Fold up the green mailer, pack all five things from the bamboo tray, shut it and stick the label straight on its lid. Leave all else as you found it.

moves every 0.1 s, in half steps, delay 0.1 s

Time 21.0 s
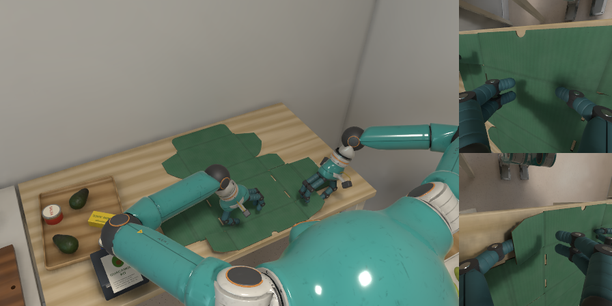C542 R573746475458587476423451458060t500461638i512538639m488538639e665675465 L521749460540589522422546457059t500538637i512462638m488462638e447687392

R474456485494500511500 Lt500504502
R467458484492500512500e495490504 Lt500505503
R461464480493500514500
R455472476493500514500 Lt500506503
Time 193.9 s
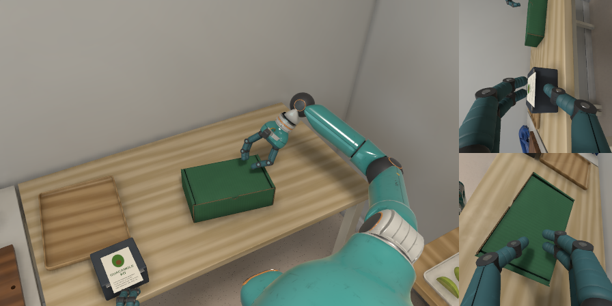C542 R524719491439576480436468570021t500480645i512519647m488519647e611695453 L450734380503519598510598481026t500522645i512479646m488479647e448713249

R522504530476526504500
R511502515488514503500
hold
R500500500
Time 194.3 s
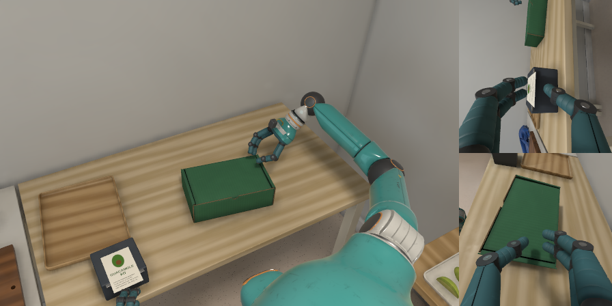C542 R528720497432570479452480585021t500480645i512519647m488519647e611696452 L450734380503519598510598481026t500522645i512479646m488479647e448714249

hold
L496502506
L488506523500498500500
L482510538
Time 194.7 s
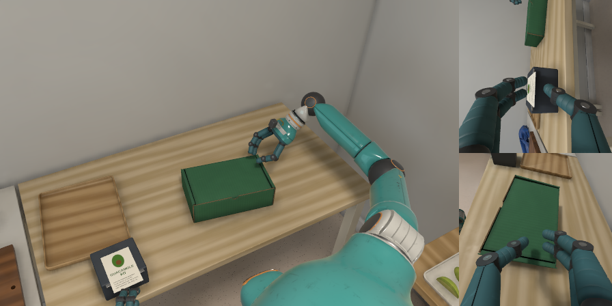C542 R528720497432570479452479585021t500480645i512519647m488519647e612696452 L449734381503519598510598481026t500522645i512479646m488479647e447714249

L479510542500498500500
L480510539t500499500m500501500
L482506529t500495499i500503499m500504499
L489502520t500499500i500500501m500501500
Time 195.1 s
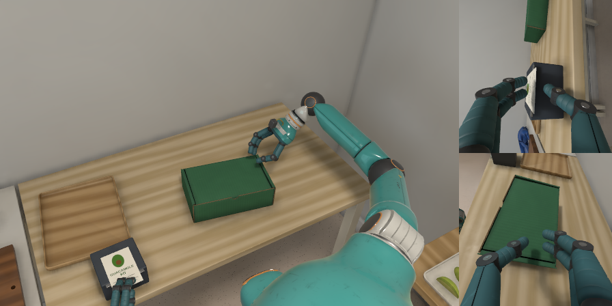C542 R528720497432571479452479585021t500480645i512519647m488519647e612696452 L445736390502518598510598481025t500521645i512479646m488479647e444718257

L495500509t500496498i500503499m500503499
Lt500500501i500499500m500500501
Lt500496499i500503499m500503499
Lt500497501i500503501m500504501
Lt500496500m500505500
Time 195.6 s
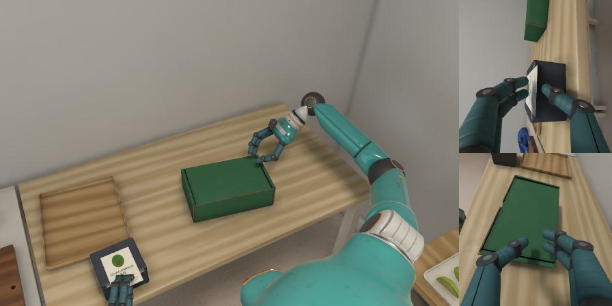C542 R528720497432571479452479585021t500480645i512519647m488519647e612696452 L444736391502518598510598481020t500518645i512481646m488482646e443718260

Lt500497501i500504501
Lt500496500i500505500m500505500
Lt500496500i500506500m500505500
Lt500495500i500506500m500505500
